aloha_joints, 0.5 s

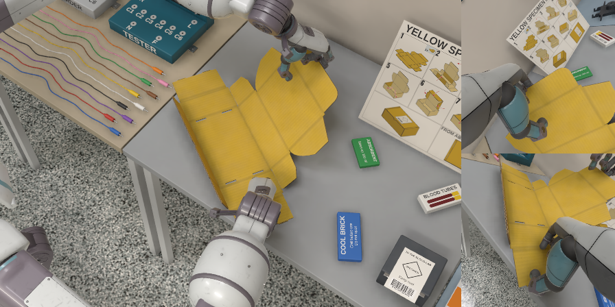R joints 85 60 -76 106 79 -45 -12, 684 -216 10, 2 0 -100, 59 81 1, 35, tips 23 20 140, 23 95 142, 8 54 93. L joints 119 23 -95 76 67 -69 58, 907 18 202, -10 0 -100, -100 0 10, 40, tips 22 -17 145, 22 -101 147, 8 -54 93. Torso joints 452. Base. Camera 326 -899 1483, 21 50 -84, 92 -39 0
[2.071, 0.408, -1.651, 1.333, 1.170, -1.206, 1.016, 0.34, 0.022, -0.017, 0.145, 0.022, -0.101, 0.147, 0.008, -0.054, 0.093, 1.489, 1.050, -1.330, 1.856, 1.371, -0.782, -0.208, 0.29, 0.023, 0.020, 0.140, 0.023, 0.095, 0.142, 0.008, 0.054, 0.093, 0.452, 0.000, 0.000, 0.000]

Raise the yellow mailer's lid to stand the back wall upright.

[2.168, 0.579, -1.632, 1.799, 1.190, -1.378, 1.248, 0.32, 0.022, -0.017, 0.145, 0.022, -0.095, 0.146, 0.008, -0.054, 0.093, 1.479, 1.039, -1.340, 1.835, 1.367, -0.777, -0.218, 0.30, 0.025, 0.021, 0.141, 0.022, 0.100, 0.144, 0.008, 0.055, 0.093, 0.450, 0.000, 0.000, 0.000]
